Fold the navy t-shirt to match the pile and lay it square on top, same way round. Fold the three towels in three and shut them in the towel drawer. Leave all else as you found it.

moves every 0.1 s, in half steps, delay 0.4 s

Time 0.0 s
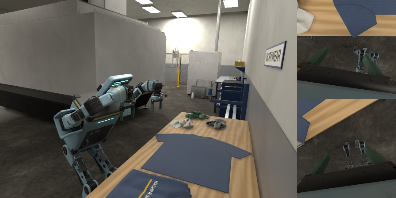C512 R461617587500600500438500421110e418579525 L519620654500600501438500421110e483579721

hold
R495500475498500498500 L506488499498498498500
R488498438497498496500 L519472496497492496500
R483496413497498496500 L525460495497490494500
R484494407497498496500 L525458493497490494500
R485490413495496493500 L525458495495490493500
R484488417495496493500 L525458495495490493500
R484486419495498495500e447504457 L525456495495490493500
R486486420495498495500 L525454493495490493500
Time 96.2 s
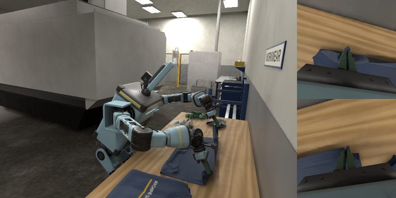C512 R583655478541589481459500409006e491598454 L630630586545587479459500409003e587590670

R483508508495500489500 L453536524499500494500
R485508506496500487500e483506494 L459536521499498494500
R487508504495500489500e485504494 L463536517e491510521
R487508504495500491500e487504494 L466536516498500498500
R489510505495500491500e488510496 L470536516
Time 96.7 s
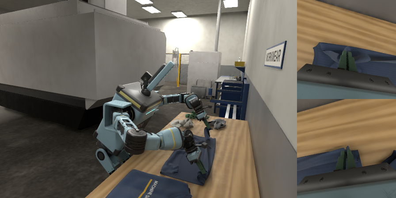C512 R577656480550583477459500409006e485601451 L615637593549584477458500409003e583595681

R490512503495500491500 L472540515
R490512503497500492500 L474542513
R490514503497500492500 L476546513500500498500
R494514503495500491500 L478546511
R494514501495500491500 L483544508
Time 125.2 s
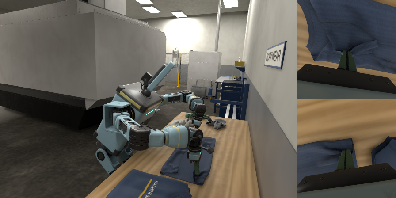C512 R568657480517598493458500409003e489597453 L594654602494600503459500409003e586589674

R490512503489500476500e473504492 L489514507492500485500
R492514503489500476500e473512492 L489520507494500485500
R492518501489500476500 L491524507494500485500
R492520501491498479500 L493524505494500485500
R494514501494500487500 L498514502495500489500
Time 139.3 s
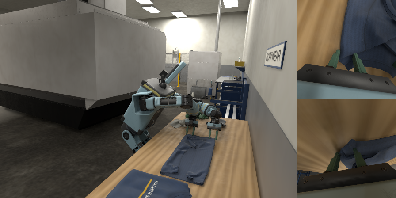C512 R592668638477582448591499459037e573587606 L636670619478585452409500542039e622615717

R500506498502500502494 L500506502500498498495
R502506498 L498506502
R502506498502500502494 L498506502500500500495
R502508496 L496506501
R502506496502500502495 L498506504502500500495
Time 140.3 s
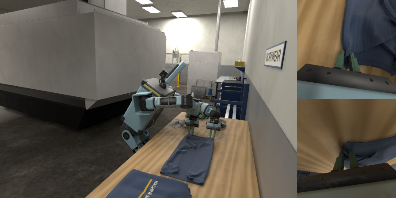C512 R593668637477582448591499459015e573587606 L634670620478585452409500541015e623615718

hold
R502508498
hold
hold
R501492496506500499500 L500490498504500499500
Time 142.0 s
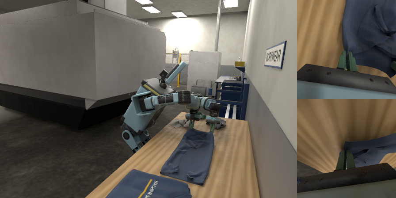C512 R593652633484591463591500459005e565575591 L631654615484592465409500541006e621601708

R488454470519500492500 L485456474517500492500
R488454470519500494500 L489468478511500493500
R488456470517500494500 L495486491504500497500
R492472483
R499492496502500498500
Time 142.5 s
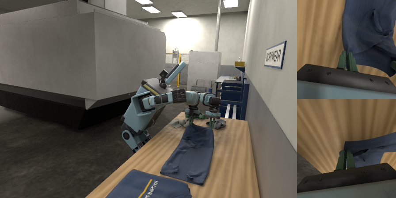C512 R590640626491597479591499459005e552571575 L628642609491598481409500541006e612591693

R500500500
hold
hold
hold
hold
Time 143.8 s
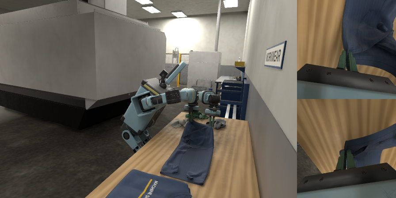C512 R587631620496599491591500459005e542570565 L627637607494599486409500541006e606588687

B500482500
B500479500
B500476499
B500474499
B500472500
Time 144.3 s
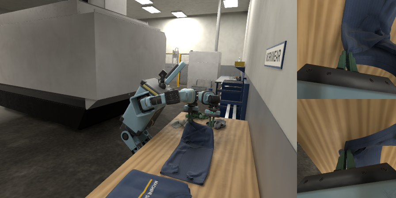C512 R585631616496599491591500459005e539570561 L625637602494599486409500541006e604588682

B500470500
B500468500
R500500498500500500495 B500466499
B500465499
B500464500
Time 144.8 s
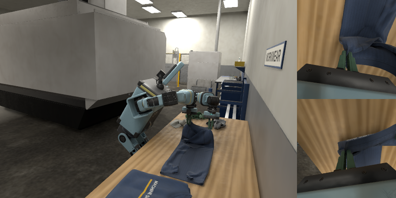C512 R579631603496599491591500459005e534570548 L619637589494599486409500541006e599588670

B500463500
B500462500
B500461499
B500461499
B500461500
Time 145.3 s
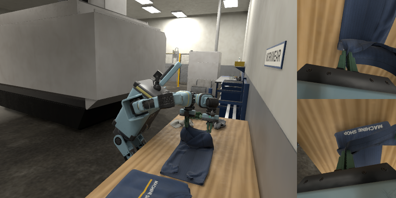C512 R571631586496599491591500459003e526570531 L611637572494599486409500542006e591588652

B500461500
B500462500
B500463499
B500463499
B500464500
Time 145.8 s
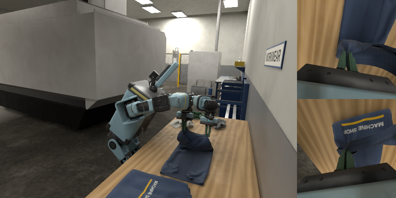C512 R563631566496599491591500458003e517570512 L602637552494599486409500542006e582588633

B500466500
B500468500
B500470500
R500500502 B500472500
B500474499
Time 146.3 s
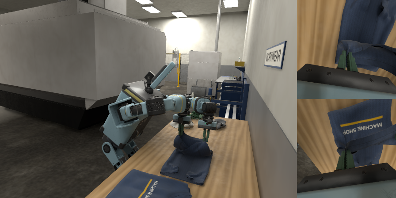C512 R554631547496599491591500458003e508570493 L594637533494599486409500542006e573588614

B500477499
B500479500
B500482500
B500485500
B500488500
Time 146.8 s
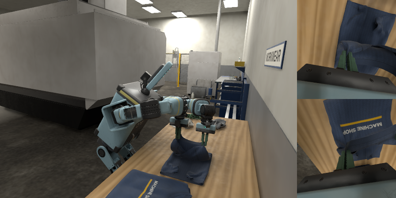C512 R547631533496599491591500458003e501570478 L587637518494599486409500542006e567588599

B500490500
B500493500
hold
hold
hold
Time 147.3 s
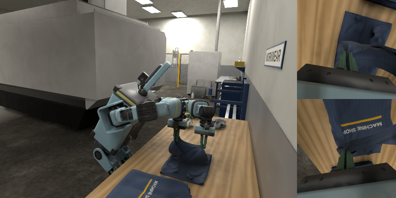C512 R543631524496599491591500458003e497570470 L583637510494599486409500542006e563588590

hold
hold
hold
hold
hold
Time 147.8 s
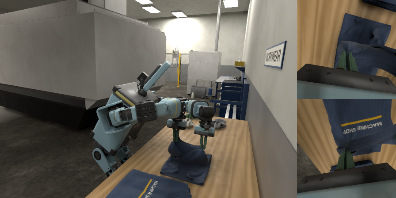C512 R543631523496599491591500458003e497570468 L582637509494599486409500542006e562588589

R500500502 L500500502
R501500504 L501500504 B500499499
R503500506 L503500506 B501497499
R503500508 L505500511 B501496498
R504500513500498500500 L506500513500498500500 B501495498
R506500517 L508500517 B501494497
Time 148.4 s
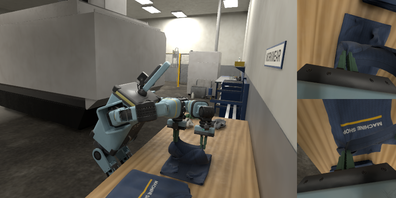C512 R542631523496599491591500458003e497570468 L582637509494599486409500542006e562588589

R507500521 L507498521 B501492497
R507500521 L509500523 B502491496
R509500523500498500500 L509500525500498500500 B502490496
R511500526 L513500528 B502489495
R510500530500498500500 L514500532500498500500 B502488495
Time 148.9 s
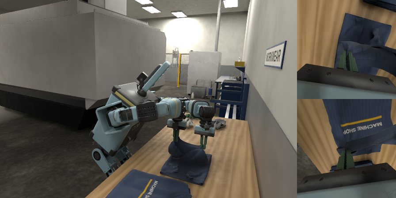C512 R543631523496599490591500458003e498570468 L583637509494599486409500542006e565588590

R510500532500498500500 L512500534500498500500 B502488494
R512500534500498500500e523492527 L514500536500498500500 B503487494
R514500536500498500500e522492529 L515500540500498500500e521494541 B503486494
R514500536500496500500e523496527 L517500540500496500500e521492543 B503485494
R511500538e524498529 L517498540 B503485493
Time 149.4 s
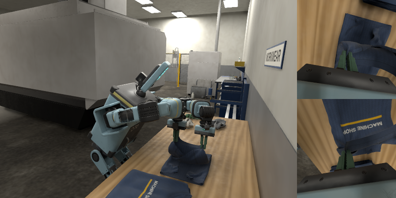C512 R543631523496599490591500458003e500570466 L582637509494599485409500542006e570588591

R513498540e524498529 L515498542500498500500 B503484493
R515500540500498500500e524498531 L516500544 B503484493
R515500540500496500500 L518500545500496500500 B503484493
R515500540 L516500544 B503484493
R515500542500498498500 L516498544500498500500 B503483493
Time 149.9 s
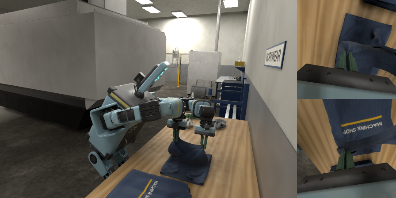C512 R543631523496599490591500458003e501568465 L582637509494599485409500542006e574587592

R515500542500496498500 L516500544500498500500 B503483493
R513500540 L516500544500496500500 B503484492
R513500538502498500500 L516500544 B503484493
R515500538502498500500e518498535 L517500542502498500500e507494539 B503485493
R513500538500496500500 L517500540502498500500 B503485493
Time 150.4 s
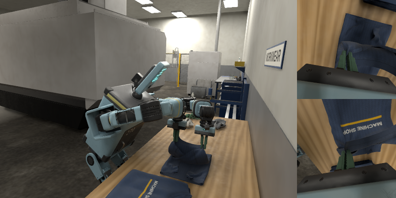C512 R543631523496599490591500458003e503568465 L582637509494599485409500542006e577588592

R512500536 L515498538500498500500 B503486493
R512500536500498500500 L513500538500498500500 B503486494
R512500534500498500500 L514500536500498500500 B502487495
R510500530500498500500 L514500532500498500500 B502488495
R511500528500498500500 L512498532500498500500 B502489495
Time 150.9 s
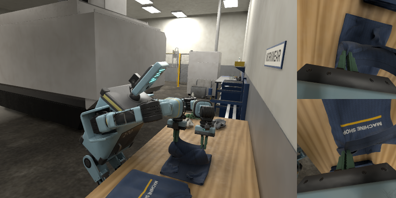C512 R543631523496599491591500458003e502569464 L582638509494599486409500542006e578588592

R511500526500498500500 L511500528500498500500 B502489495
R509500523 L511500526500498500500 B502490496
R505500521 L509500521500498500500 B502492496
R506500519500498500500e505494521 L508500519 B502493497
R506500515 L506502517 B501494498
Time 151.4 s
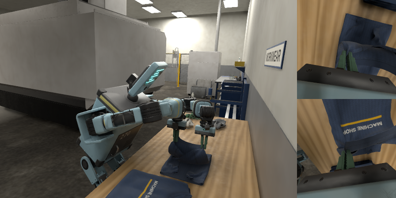C512 R542631523496599491591500458003e502570464 L582637509493599486409500542006e578588592

R505500511 L504500513 B501496498
R501500508 L503500508 B500497498
R501500506 L503500506500498500500
B500499500
hold
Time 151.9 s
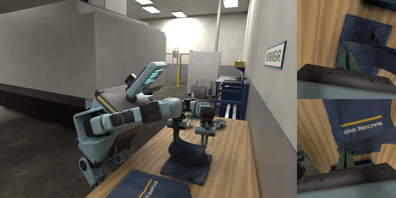C512 R543631523496599490591500458003e501569465 L582638508493599486409500542006e577589592

hold
R499508496508500497500 L497506492509500495500
R495516491517500492500 L494510485519500490500
R494520485521500491500 L491512479522498489500
R494520485521498491500 L490512481521498491500
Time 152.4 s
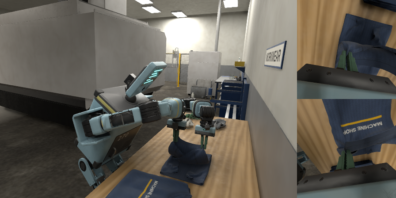C512 R542631523496599491591500458003e501570465 L582637508493599486409500542006e577589592

R493522489521498491500 L494514485521498491500
R495522489521500491500 L494514485522500489500
R494522487521500493500 L492516483522500489500
R494522487521498493500 L492516483522498489500
R495522489521498491500e476528455 L492518485521498491500
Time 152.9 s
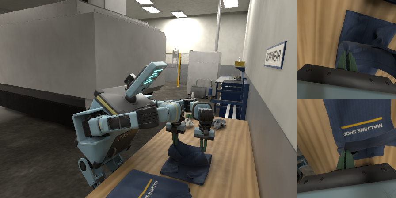C512 R541635520502600505591500458003e498574454 L581640505500600501409500541006e576587580

R493522489521500491500 L494518485521500491500
R493524489521500491500 L494518485521500491500
R493524489521500491500 L492520485521500491500
R493524489519500492500 L492520485519500490500e471498444
R493524489519500492500 L494520485519500490500e465490441
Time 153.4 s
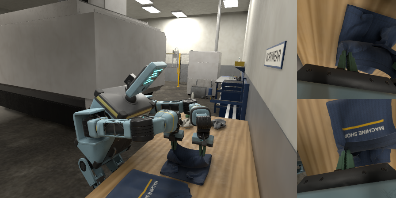C512 R540641517511596524591500459003e492582440 L579645501510597521409500541006e571587565

R493526489519500490500 L494520485519500490500e463500441
R494526487521500491500 L492524485519500490500e462510447
R494528487521500491500 L494526487519500490500e459512442
R491528489519500490500 L494526487519500490500e457520444
R491526489519500492500 L494526487519500490500
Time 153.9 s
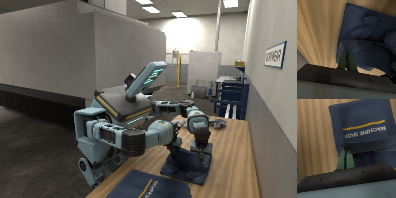C512 R538648514519589542591500459003e483593428 L577650497518590540409500541006e563587550

R493524489519500492500 L494524487517500492500
R497518494513500496500 L495516493511500495500
hold
hold
L502500500
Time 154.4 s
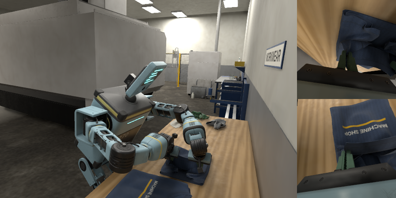C512 R536655511526577558591500459003e473605420 L576657493525579556409500541006e552592535

hold
hold
hold
hold
R500500502 L500500500502500500500
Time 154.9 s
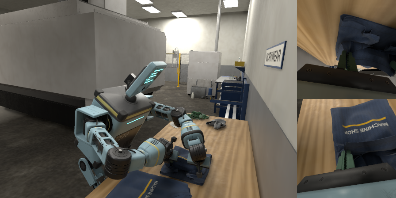C512 R536657510528573562591500459003e470609419 L575659492527575560409500541006e549595532

hold
R500500502
hold
hold
hold
hold
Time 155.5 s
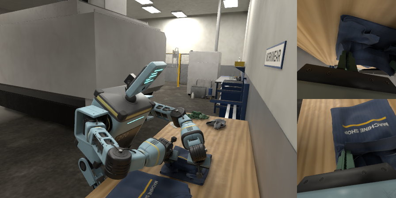C512 R536657510528573562591500459003e470609419 L575659492527575561409500541006e548596531

hold
R497498496506500497500 L497500496502500498500
R495496489513500494500 L495498491506500497500
R494498487517500494500 L495498493
R495498491515500494500
R498498498509500495500
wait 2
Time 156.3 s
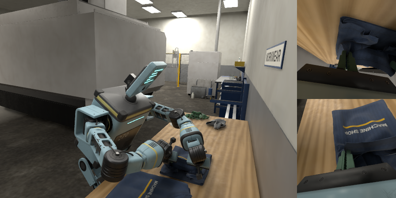C512 R535657509530568566591500459003e467611417 L574659491528573563409500541006e546597529

hold
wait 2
R496500501500500500512 L504500499500500500508
R491500505500500500527 L508500497500500500524
R492500503 L506500497
R492500499500498502508 L505500495498500502505e501508504
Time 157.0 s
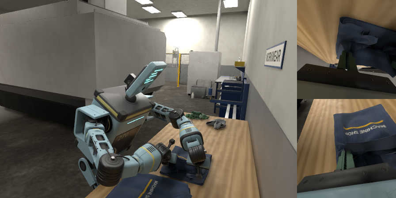C512 R535656508532564570591500459003e463614416 L574659491528573563409500541006e545597529

R491496493494498503500e501482496 L503494490491500505500
R490488485487500504503e501468494 L500488484485500506503
R487478478485500506500e501456494 L495476479481502508500
R483472476485500508504e499458494 L491472479483502508503
R487464476483500508500 L493464479483500508500
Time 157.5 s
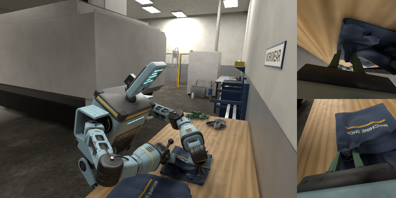C512 R533657508530565570592500460034e462614415 L576659490527574562409500540033e545598528

R488464482483500508500 L492464483483500508500
R493466489481500510500 L497464492481500508500
R499466496476500511500 L499464496481500510500
R502464502474500511500 L502462500481500510500
R501462504472500511503 L502460502481500510503
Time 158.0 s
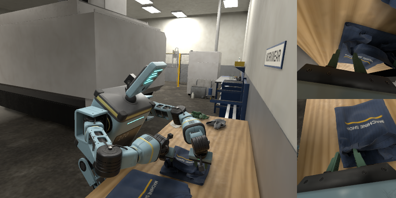C512 R529649502526576560591500459041e462603414 L574651484522585548409500541039e548592532

R503458508474500513500 L501458504481500508500
R506456513474500513500 L503456506481500508500
R510454517474500511500e548434552 L507454511481500510500
R510456519476500511500e542436554 L506456515483500510500
R506472513485500506500 L503472510489500505500
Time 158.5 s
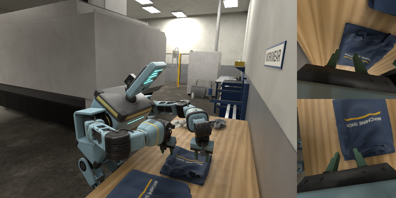C512 R529639502518590540591500459044e470589418 L574640484514594532409500541042e556584541

L500492502
R500500498500500500500
hold
hold
hold
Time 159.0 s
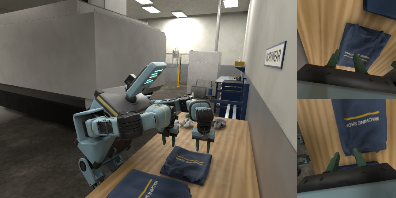C512 R531629506510597523591500459044e481574430 L575631486509598518409500541042e563579552

hold
B500502500
B499507500
B498512500
B497516500
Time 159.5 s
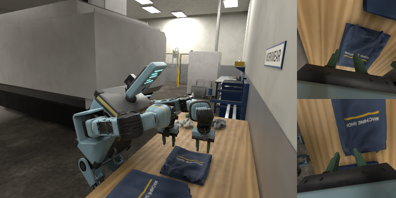C512 R531629506510597523591500459044e481574430 L575630486509598518409500541042e563578552

B497520500
B496524500
B496528500
B496531500
B495533500
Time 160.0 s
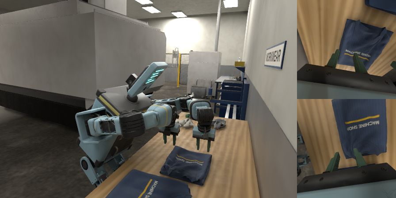C512 R533629511510597523591500459044e483574434 L577631491509598519409500541042e565578556

B494534500
B494536500
B495537500
B495537500
B494537500
